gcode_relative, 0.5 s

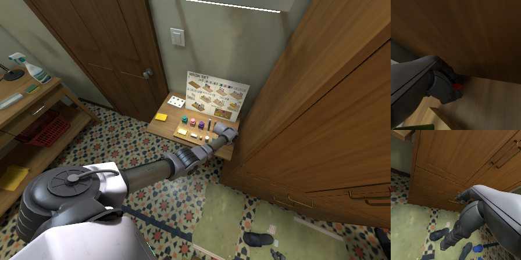R 270 -330 83, 0 0 -100, 100 0 0, 96, tips 15 -12 123, 26 105 124, 5 106 125, -16 106 122, -40 102 103. L 668 161 19, 0 0 -100, -94 34 0, 12, tips 15 -31 124, 21 -59 126, 5 -59 125, -11 -40 64, -27 -38 58. Base. Head 45 60. Camera 207 47 856, 35 36 -87, 71 -70 0

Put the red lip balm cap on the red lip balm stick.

T2 G91 G1 X0.4 Y0.4 Z57.9 A0.0 B-0.1 C3.2 S0.0
T2 M100 (index) -1.0 2.1 -0.1
T2 M100 (middle) 0.0 2.8 -0.7
T2 M100 (ring) -0.1 -0.1 -3.8
T2 M100 (little) -0.1 0.0 -3.0
